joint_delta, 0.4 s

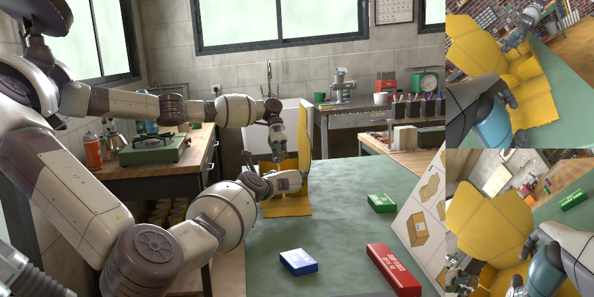R joints 71 40 -64 104 3 -23 136, 785 33 883, 24 93 -26, 96 -26 -5, 19, tips 28 29 133, 29 82 134, 9 54 92. L joints 99 32 -62 31 112 -90 -99, 882 355 831, 0 -14 -99, 5 99 -14, 28, tips 24 -25 133, 25 -92 135, 8 -54 93. Torso joints 420. Base. Camera 388 -1119 1280, 17 96 -23, 98 -20 -9

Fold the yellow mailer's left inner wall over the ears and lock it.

R493495499479510516509502t496500500i497505501m500500500 L503483499464496496481501t500500501i500500500m500500500 T499 B500500500
